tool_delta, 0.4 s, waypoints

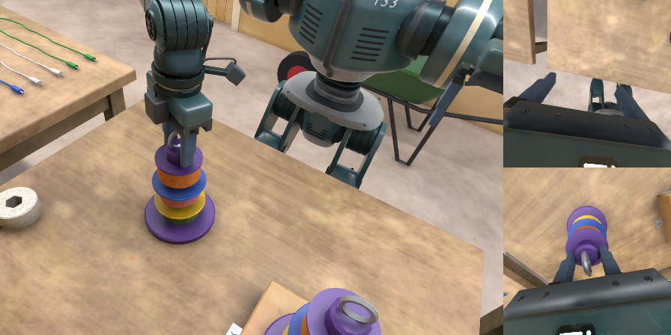R -68 383 402, -2 100 -1, 61 0 -79, 43. L 372 264 375, 0 100 0, -86 0 50, 110. Base. Camera 567, 10 71 70, 99 -14 0

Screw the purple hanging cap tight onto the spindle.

R500501501499501599491 L500500500 B499500500
